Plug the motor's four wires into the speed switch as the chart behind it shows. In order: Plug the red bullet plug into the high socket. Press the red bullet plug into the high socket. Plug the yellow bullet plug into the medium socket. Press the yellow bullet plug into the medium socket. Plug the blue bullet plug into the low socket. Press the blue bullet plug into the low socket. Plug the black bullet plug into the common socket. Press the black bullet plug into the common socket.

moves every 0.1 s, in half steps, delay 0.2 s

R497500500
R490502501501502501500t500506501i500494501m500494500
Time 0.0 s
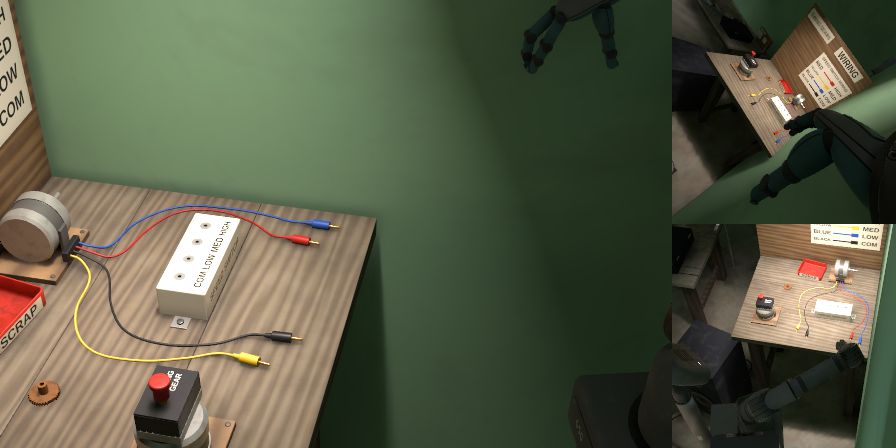C538 R568646522500600500400500494081t513490603i518589604m503590605e623622458

R479508502503504503500t500511501i500489501m500488500
R455518503507510507500t500511501i500488501m500488500
R428528505511516511500t500512500i500489500m500488500
R401540500517524517500t500511500i500489500m500488500
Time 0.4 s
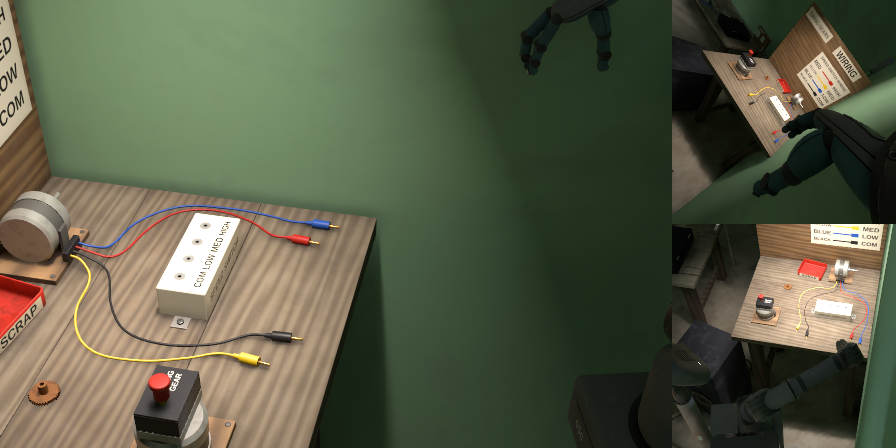C538 R566647522499600501400499496070t513498605i518580606m503581605e623622458

R381550492521528521500t500512500i500490500m500488500
R374554482524532524500t500512500i500489500m500488500
R375554475528534525500t500511500i500493500m500495500
R382554474531534525500t500503500i500494500m500495500
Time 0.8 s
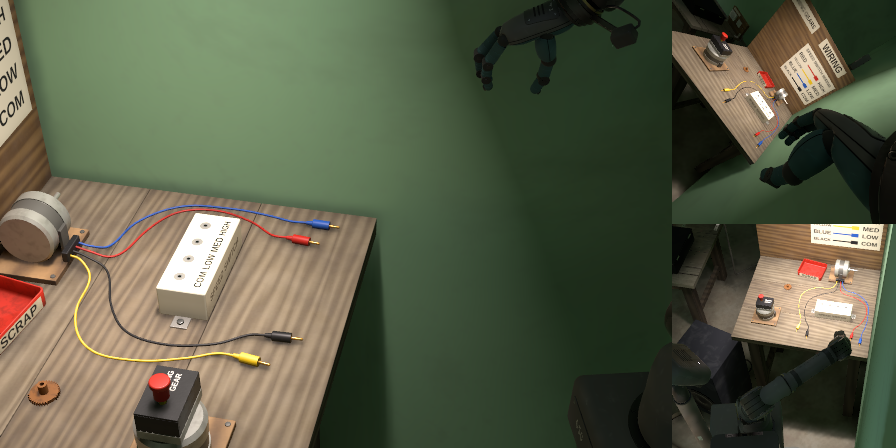C538 R548655522489599513401488510043t513511605i518567606m503566605e622620453

R388552476535534524500t500503500i500496500m500496500
R391554479535532527500t500504499i500495499m500498499
R392556481533528530500t501516496i500489497m500495498
R394556474527524535500t500503499i500498499m500498499
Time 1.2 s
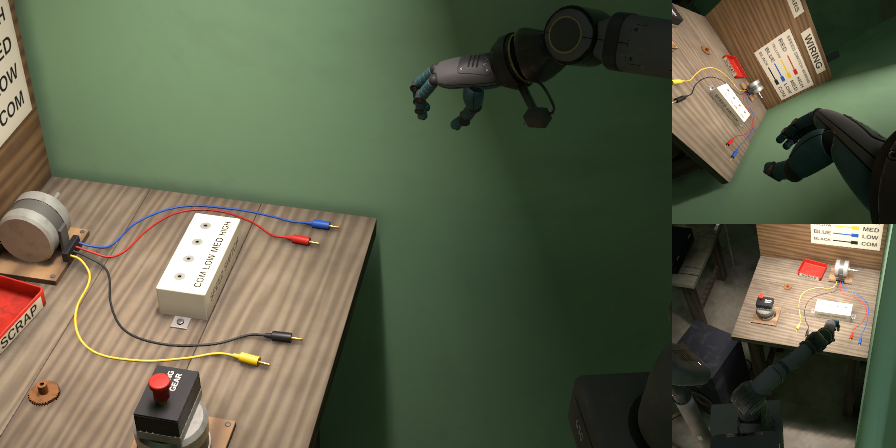C538 R527664519480591535409470527029t513518605i518559606m503560605e619618446

R397556465520524537500t500497501i500504501m500500501
R414554457510526532500
R433548451503528523500i500503501
R456538445493528513500
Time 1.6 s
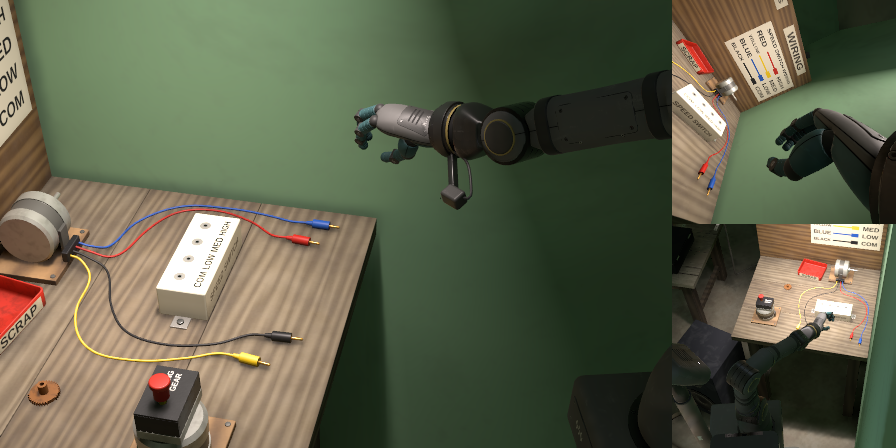C538 R507674514469579553422447534022t513523604i518557605m503558605e602614442

R471534438486530506500
R484532431479528499500
R493534422472528494500
R500532418466526492500
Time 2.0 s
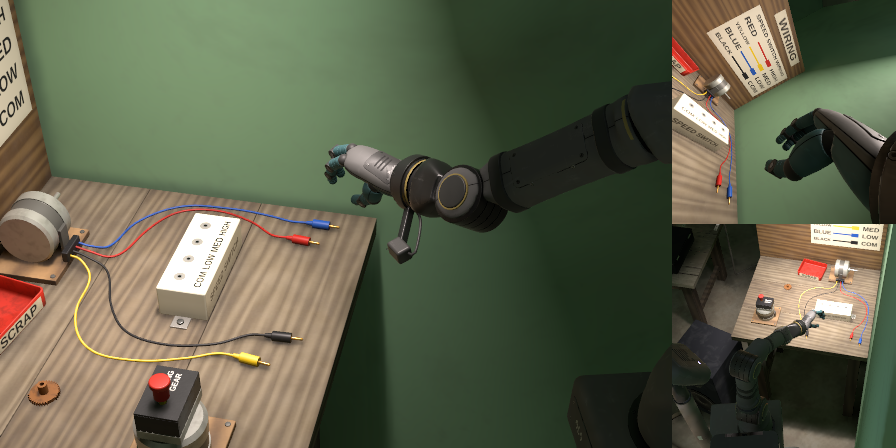C538 R499681504473579555435443550026t513521605i518559606m503559605e592614443

R504530414460524489500
R509528411453524487500
R514524409449524486500
R515520414449522486500
